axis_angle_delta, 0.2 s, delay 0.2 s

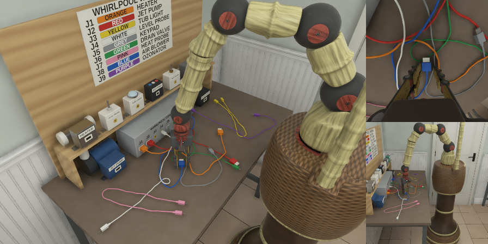R 508 192 872, 0 0 -100, -76 -66 0, 36. Base. Camera -1 813 1777, 48 -60 -64, -78 -62 -1

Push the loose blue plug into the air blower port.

position: 0.0 0.1 -0.5; rotation: 0.25 -0.97 0.08 0.1
base: 0.0 0.0 0.0
